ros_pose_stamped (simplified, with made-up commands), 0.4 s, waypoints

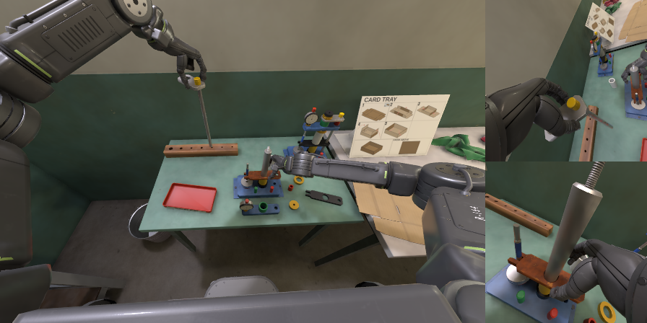R 536 -137 133, 2 36 -93, 100 -1 2, 54, tips 12 6 105, 20 72 106, 5 72 105, -9 34 55, -18 33 50. L 625 112 470, -1 0 -100, -70 72 0, 35, tips 14 -14 104, 20 -61 105, 6 -61 105, -8 -36 47, -18 -35 43. Base. Head -3 50. Camera 133 -4 687, 64 -3 -77, -5 -100 0
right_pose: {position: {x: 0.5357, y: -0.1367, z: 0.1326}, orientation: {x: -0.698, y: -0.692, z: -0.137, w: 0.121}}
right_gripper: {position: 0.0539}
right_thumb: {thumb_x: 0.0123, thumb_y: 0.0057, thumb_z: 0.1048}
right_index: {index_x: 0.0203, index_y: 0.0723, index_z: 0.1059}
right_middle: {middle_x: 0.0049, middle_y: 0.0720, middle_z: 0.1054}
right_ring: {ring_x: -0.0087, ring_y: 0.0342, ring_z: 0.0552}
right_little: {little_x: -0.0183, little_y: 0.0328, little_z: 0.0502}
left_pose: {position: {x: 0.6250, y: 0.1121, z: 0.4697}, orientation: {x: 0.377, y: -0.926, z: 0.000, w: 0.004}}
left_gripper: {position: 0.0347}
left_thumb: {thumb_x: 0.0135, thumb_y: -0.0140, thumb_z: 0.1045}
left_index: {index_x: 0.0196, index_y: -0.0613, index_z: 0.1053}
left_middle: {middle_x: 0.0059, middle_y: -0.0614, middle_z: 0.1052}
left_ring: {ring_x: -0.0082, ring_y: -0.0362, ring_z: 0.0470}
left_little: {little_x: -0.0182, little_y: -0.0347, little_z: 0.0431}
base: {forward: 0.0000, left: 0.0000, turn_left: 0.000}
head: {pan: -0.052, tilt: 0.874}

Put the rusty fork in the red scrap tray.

right_pose: {position: {x: 0.5351, y: -0.1347, z: 0.1325}, orientation: {x: -0.698, y: -0.692, z: -0.138, w: 0.122}}
right_gripper: {position: 0.0542}
right_thumb: {thumb_x: 0.0122, thumb_y: 0.0058, thumb_z: 0.1048}
right_index: {index_x: 0.0203, index_y: 0.0724, index_z: 0.1059}
right_middle: {middle_x: 0.0049, middle_y: 0.0722, middle_z: 0.1054}
right_ring: {ring_x: -0.0088, ring_y: 0.0345, ring_z: 0.0537}
right_little: {little_x: -0.0181, little_y: 0.0328, little_z: 0.0502}
left_pose: {position: {x: 0.6234, y: 0.1110, z: 0.4722}, orientation: {x: 0.377, y: -0.926, z: 0.000, w: 0.004}}
left_gripper: {position: 0.0198}
left_thumb: {thumb_x: 0.0166, thumb_y: -0.0521, thumb_z: 0.0904}
left_index: {index_x: 0.0176, index_y: -0.0404, index_z: 0.0985}
left_middle: {middle_x: 0.0043, middle_y: -0.0426, middle_z: 0.0979}
left_ring: {ring_x: -0.0084, ring_y: -0.0347, ring_z: 0.0476}
left_little: {little_x: -0.0175, little_y: -0.0337, little_z: 0.0440}
base: {forward: -0.0003, left: 0.0001, turn_left: 0.000}
head: {pan: -0.051, tilt: 0.874}
